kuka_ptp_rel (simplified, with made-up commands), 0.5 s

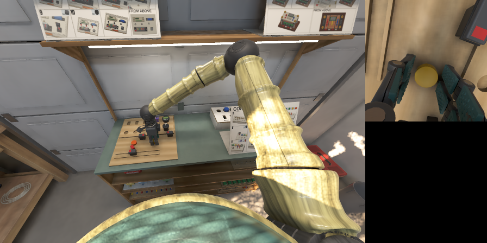R joints 111 12 52 105 -75 -53 -5, 654 82 871, -1 1 -100, 100 -7 -1, 46. Torso joints 667. Base. Head -10 44. Camera 131 -14 1520, 71 -12 -69, -17 -98 0

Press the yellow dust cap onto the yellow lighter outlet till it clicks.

PTP_REL {A1 0.61, A2 0.21, A3 0.22, A4 0.25, A5 0.54, A6 -0.32, A7 -0.24}
GRIP(22.9)
